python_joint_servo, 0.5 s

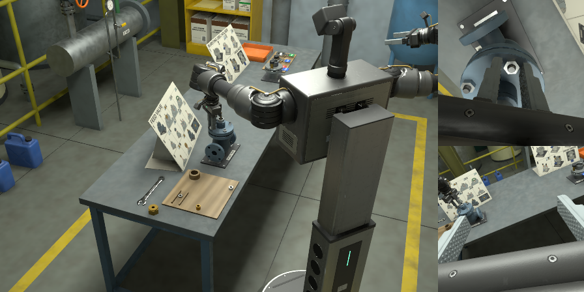R joints 91 125 -63 123 -35 38 -82, 334 -521 1394, 82 49 -29, 50 -87 -4, 110. L joints 88 15 -110 59 -71 9 47, 636 209 979, 0 0 -100, 100 2 0, 24. Torso joints 871. Base. Camera -1101 979 2118, 76 -35 -55, -42 -91 0
right.servo_j([1.597, 2.175, -1.097, 2.145, -0.615, 0.661, -1.436])
right.gripper.move(0.110)
left.servo_j([1.537, 0.256, -1.925, 1.021, -1.242, 0.155, 0.820])
left.gripper.move(0.024)
torso.move(0.871)
base.move(0.000, 0.000, 0.000)

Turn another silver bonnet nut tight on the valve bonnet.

right.servo_j([1.595, 2.174, -1.090, 2.143, -0.618, 0.663, -1.433])
left.servo_j([1.536, 0.252, -1.920, 1.008, -1.251, 0.158, 1.988])
torso.move(0.870)
